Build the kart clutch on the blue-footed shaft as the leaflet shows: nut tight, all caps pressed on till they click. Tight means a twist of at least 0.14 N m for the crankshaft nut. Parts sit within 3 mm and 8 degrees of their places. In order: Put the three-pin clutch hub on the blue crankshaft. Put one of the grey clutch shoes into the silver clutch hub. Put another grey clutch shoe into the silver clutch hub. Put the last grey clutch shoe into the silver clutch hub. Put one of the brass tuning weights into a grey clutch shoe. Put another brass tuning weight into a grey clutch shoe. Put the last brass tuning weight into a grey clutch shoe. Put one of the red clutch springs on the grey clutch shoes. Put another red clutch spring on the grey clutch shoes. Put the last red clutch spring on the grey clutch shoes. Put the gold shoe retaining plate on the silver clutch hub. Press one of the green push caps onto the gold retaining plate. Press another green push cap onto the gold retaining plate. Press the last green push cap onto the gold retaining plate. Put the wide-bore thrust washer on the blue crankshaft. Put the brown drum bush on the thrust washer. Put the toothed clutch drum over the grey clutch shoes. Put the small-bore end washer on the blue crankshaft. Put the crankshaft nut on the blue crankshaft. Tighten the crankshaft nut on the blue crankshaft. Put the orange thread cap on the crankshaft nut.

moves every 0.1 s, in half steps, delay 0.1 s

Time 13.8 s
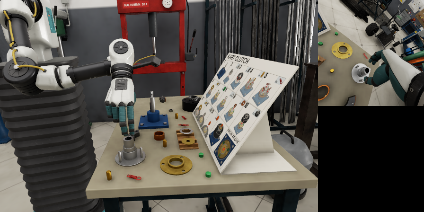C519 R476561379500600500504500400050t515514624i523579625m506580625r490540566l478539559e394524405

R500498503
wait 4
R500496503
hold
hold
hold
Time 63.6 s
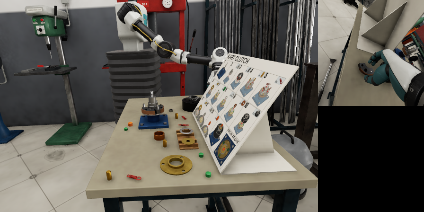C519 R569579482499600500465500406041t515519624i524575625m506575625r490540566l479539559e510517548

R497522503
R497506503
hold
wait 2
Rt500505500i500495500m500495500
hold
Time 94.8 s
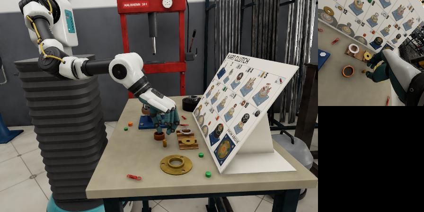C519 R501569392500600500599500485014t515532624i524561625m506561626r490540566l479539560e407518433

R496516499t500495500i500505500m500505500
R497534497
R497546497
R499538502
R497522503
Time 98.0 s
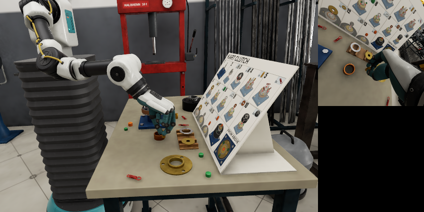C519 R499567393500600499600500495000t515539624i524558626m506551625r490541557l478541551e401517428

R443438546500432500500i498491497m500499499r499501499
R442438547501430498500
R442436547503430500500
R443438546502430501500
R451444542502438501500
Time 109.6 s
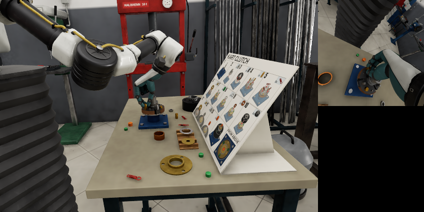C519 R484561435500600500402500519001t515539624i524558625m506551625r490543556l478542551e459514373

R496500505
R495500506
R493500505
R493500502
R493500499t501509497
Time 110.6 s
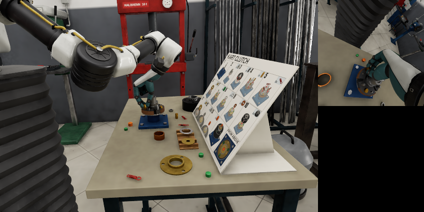C519 R483561435500600500402500519001t515539624i524557625m506551625r490543556l478542551e459514372

R503498500
R500498503
R499496504t502507498i498492497m501501500
Rt502508498
R499496502i498491497
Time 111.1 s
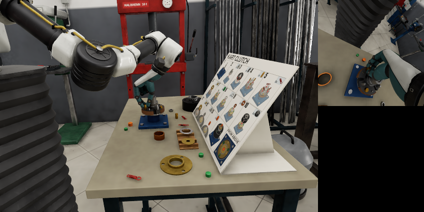C519 R484561435500600500402500519001t515538624i524558625m506552625r490543556l478542551e459515373

Rt502508497
hold
Ri498491497m500499500
hold
R499498502
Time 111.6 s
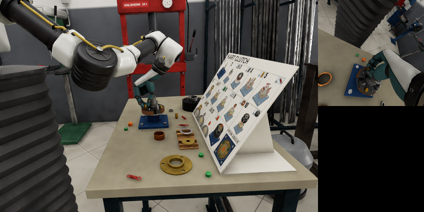C519 R484561435500600500402500519001t515539624i524558626m506552625r490543556l478542551e459515373

Rt502509497i498490496
hold
hold
R497504500i498492497
R499508502
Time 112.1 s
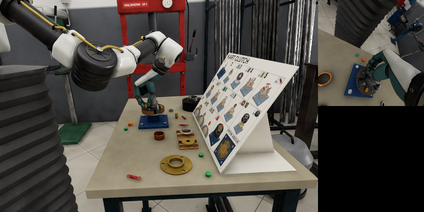C519 R484562435500600500402500519001t515539624i524558625m506551625r490543556l478542551e459515373

R500508503
R505502504
hold
hold
R499498502
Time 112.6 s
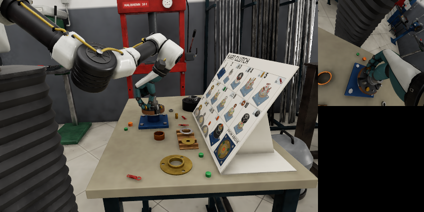C519 R484563436500600500402500519001t515539624i524558625m506552625r490543556l478542551e458516375

R494498500
hold
hold
Ri498490497
hold
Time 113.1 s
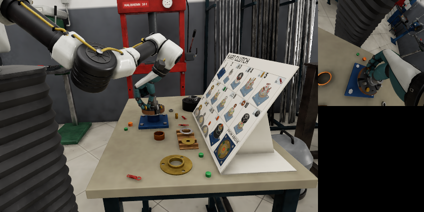C519 R484563436500600500402500519001t515539624i524558626m506551625r490543556l478542551e458516374

hold
Rt501504499i499495498
Rt500501500i500500499
Rt500498500i500503500m500503500
Rt500496500i500504500m500505500
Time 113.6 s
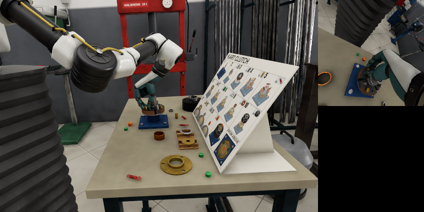C519 R484563436500600500402500519002t515537624i524559625m506551625r490543556l478542551e458516374

Rt500496500i500504500m500506500
Rt500498500
Rt500498500i499500500
Ri500499500m500502501
R499488502t500499500i500499500m500502501
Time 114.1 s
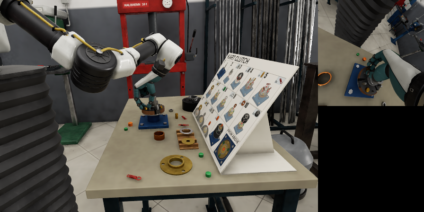C519 R484563435500600500402500519011t516534624i524562626m506557625r490543556l478542551e458516374

R499470502
R500446503500504500500t500501500
R506426505500508500500
R519412508500518500500t499500500m500503500r500499502l500499501
R535402517500532500500t500499500i500499500r500498506l500500503
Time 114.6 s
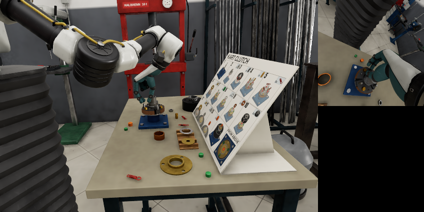C519 R485553436500600500403500522011t516534624i524562626m506559626r490543556l478542551e463508371

R556410527500548500500r500499503l500499503
R574430536500558500500r500497504l501497504
R586460541500566500500r500498504l501498504
R590488545500568500500t500499501l501499503
R584518543500564500500
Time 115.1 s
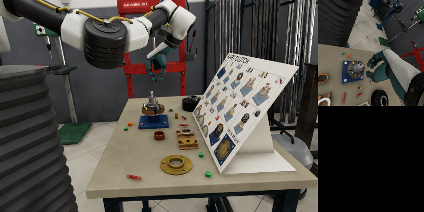C519 R501537443500600500421500561013t515533624i524561626m507561626r490539563l479539557e468502376

R570548535501558498500t500499500r500500502l500500502
R547574524501550498500r500501502
R527592512500540497500
R510600503500530497500
R502600501500524497500
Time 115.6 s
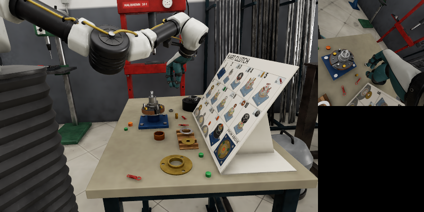C519 R515551450499600500453500588014t515532624i524561626m507561626r490540566l479539559e465509382

R500586500500520497500
R497570500
R497544500500506497500
hold
hold
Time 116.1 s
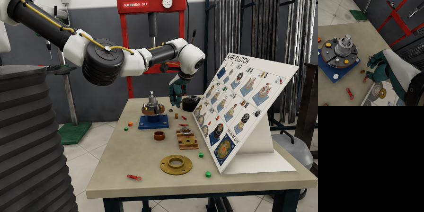C519 R515569450500600500464500593014t515532624i524561626m507561626r490540566l479539559e461514383

R496498499500500500500
hold
R497496500
R497498500t500495500i500505500m500505499
R498516499
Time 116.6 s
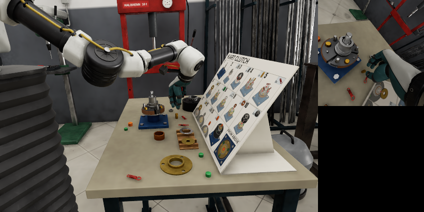C519 R515569450500600500464500593016t515531624i524562626m507562626r490540566l479539559e461514384

R497534497m500504500
R497542497
R496536499
R497522500
hold
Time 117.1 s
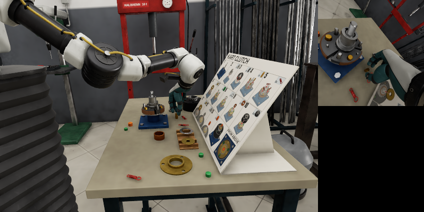C519 R515577450500600500464500593024t515527624i524566626m507567625r490540566l479539559e459517387

hold
hold
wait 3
R497494497
hold
hold
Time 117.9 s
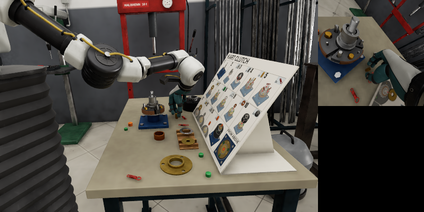C519 R515578449500600500464500593024t515527624i524566626m507567625r490540566l479539559e459517387

hold
Rt500505500i500494500m500495500
hold
Ri500494500m500494500
Rt500504500i500494500m500494500
Ri500494500m500494500
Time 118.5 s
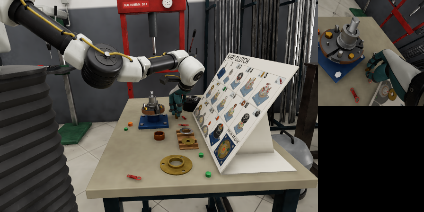C519 R515578449500600500464500593011t515533624i524559626m507559626r490540566l479539559e460517387

Rt500504500i500494499m500494499
Rt500504500i500494499m500494499
Rt500501500i500497500m500499500
Rt500505498i499498499m499498499r500500499
Rt501510496i498497498m499496497r500500497l501500498
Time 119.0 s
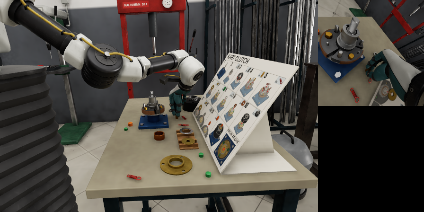C519 R515578449500600500464500593005t515534625i524553626m506555626r490540566l479539559e460517387

Rt501512496i498496498m499495497
Rr500500497l501500497
Ri499494498m500495498r500500497
Rt500509497r500500497l501500497
R497492500r500500497
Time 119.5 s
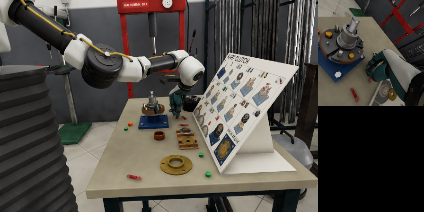C519 R515578449500600500464500593003t515536624i524553625m506555625r490540561l479539556e460517387

R497472500
R493450502500502500500r500501497l500500498
R481432513500512500500
R464428527500526500500
R444428539500542500500r500501498l500501499
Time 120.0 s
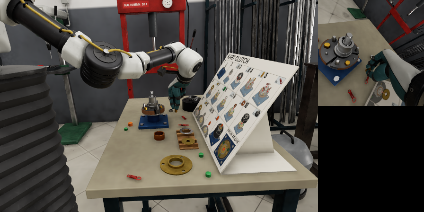C519 R512567452500600500471500596002t515536624i524553625m506555625r490541558l479539553e460515380

R425432542500554500500
R412440533500562500500
R404446521502564501500r499501499l500501499
R404454508502564501500
R408456498502568501500
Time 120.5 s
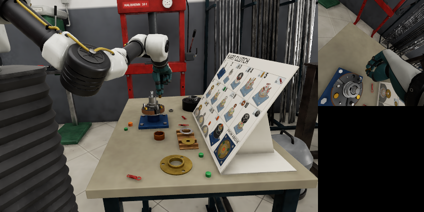C519 R493554458501600499519500598002t515536624i524553625m506555625r490542556l478541551e454516364

R433462483500572500500
R481472463500570500500
R516492456500558500500
R525518464499538502500
R517538480499520502500
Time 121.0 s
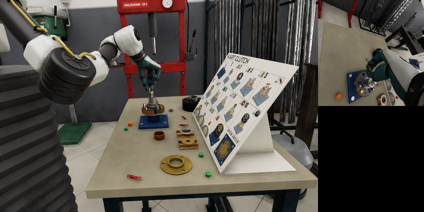C519 R488551450500600500565500576002t515536624i524553625m506555625r490542556l478541551e449517356

R506548492
R500542500
hold
R497506503
hold
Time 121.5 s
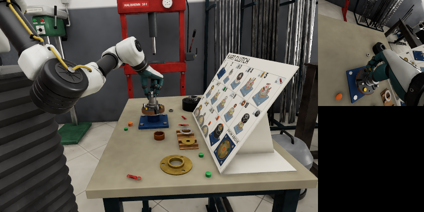C519 R489558450500600500566500575002t515536624i524553625m506555625r490542556l478541551e444523358

R499498502
hold
hold
R499498504
hold
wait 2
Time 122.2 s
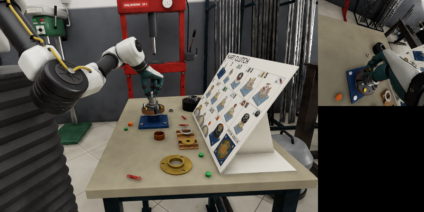C519 R489558450500600499566500575002t515536624i524553625m506555625r490542556l478541551e443524358

R499504502
R497510500
R497514500
R497512500
hold
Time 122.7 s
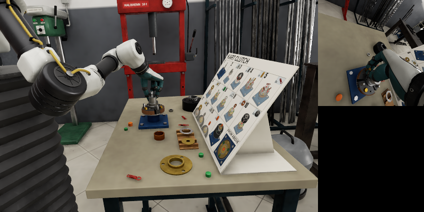C519 R489560450500600500566500575002t515536624i524553625m506555625r490542556l478541551e442525358

R499502502
hold
hold
R497500500
R497500497
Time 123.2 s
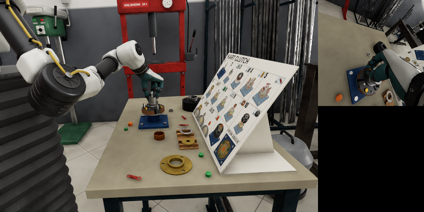C519 R489561450500600500566500575002t515536624i524553625m506555625r490542556l478541551e442525358

R498500499
hold
R502502501
R503502503m500494497r500501500l500501500
R502500504
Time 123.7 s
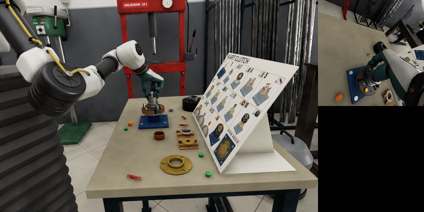C519 R489561450500600500566500575002t515537623i524553625m506555625r490542556l478541551e442525358

R499500504
R496500505
R495498503
R493498502
R493496499
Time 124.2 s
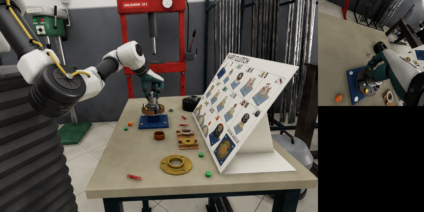C519 R489561450500600499566500575002t515536624i524553625m506555625r490543556l478542551e441526359

R494498498
R497498497
R500498500
R500496503
hold
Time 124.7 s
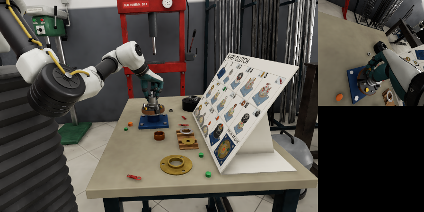C519 R489561450500600500566500575002t515536624i524553625m506555625r490543556l478542551e441525358

hold
hold
R499504502
R499510502
R497510497
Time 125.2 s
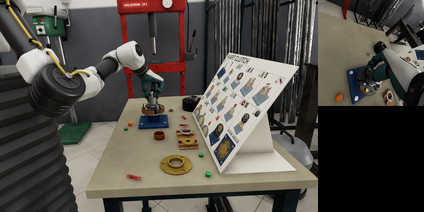C519 R489562450500600499566501575002t515536624i524553625m506555625r490543556l478542551e441526359

R497502495
hold
hold
R499498502
R499498504
